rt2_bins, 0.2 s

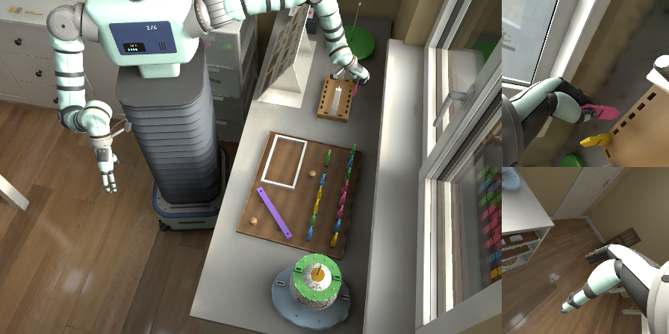R 456 -100 293, 0 0 -100, 100 0 0, 81, tips 13 -10 103, 18 89 104, 3 90 105. L -27 764 135, -24 8 -97, -30 -96 0, 3, tips 13 -31 104, 19 -46 106, 3 -47 106. Base. Camera 1122 331 1405, -52 -1 -85, 3 100 -3

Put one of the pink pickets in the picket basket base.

0 128 128 128 128 128 128 0 128 128 128 128 128 128 128 128 128 107 126 125 128 128 129 255 128 128 128 128 128 128 128 128 128 128 128 128
